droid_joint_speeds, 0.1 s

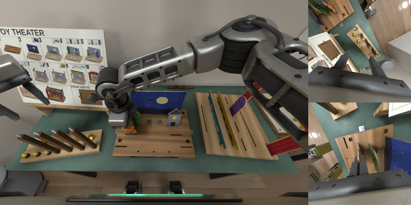R joints 91 -6 -105 94 -90 75 10, 320 104 134, 0 -1 -100, 100 -1 0, 3. L joints 144 87 -127 132 -77 101 -89, 290 330 286, 0 0 -100, -71 70 0, 60. Torso joints 425. Base. Head 0 52. Camera 115 0 531, 61 0 -79, 0 -100 0

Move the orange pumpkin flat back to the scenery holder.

[0.21, 0.14, 0.21, 0.20, 0.18, 0.17, 0.16, 1.00, 0.00, 0.00, 0.00, 0.00, 0.00, 0.00, 0.00, 0.46, 0.000, 0.000, 0.000, 0.00, 0.00, 0.00]
